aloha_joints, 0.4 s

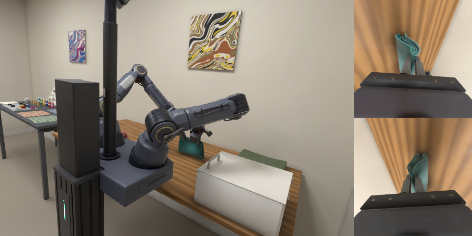R joints 30 63 51 107 -117 46 -7, 568 -99 123, 55 18 -81, -83 -1 -56, 10. L joints -4 56 19 102 -111 30 16, 567 15 123, 55 -18 -81, 83 0 56, 11. Torso joints 592. Base. Camera -491 -676 550, 79 57 -23, 60 -80 8
[-0.065, 0.975, 0.333, 1.782, -1.938, 0.518, 0.281, 0.10, 0.525, 1.102, 0.882, 1.865, -2.040, 0.797, -0.121, 0.09, 0.592, 0.000, 0.000, 0.000]

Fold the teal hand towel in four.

[-0.047, 0.982, 0.361, 1.881, -2.092, 0.590, 0.444, 0.08, 0.553, 1.105, 0.875, 1.969, -2.154, 0.832, -0.005, 0.07, 0.592, 0.000, 0.000, 0.000]
